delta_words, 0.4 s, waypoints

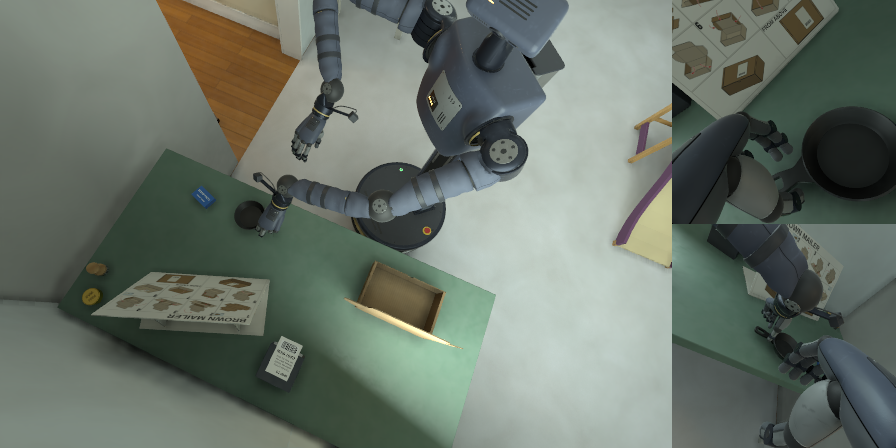R -37 1019 561, -11 98 -14, -59 -17 -79, 60, tips 15 9 124, 22 84 125, 4 84 125, -13 84 122, -27 87 109. L -194 1155 338, -15 99 8, 47 0 88, 40, tips 15 -19 124, 24 -74 125, 6 -74 125, -10 -40 66, -21 -39 60. Base. Camera 1981, 5 96 28, 100 -5 0

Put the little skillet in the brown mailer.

R away 1 close 1t500500500i500501500m500500500r500500500l500500500 L right 1 down 24 tipaway 0 close 13t500494500i500507500m500508500r500500501l500501501
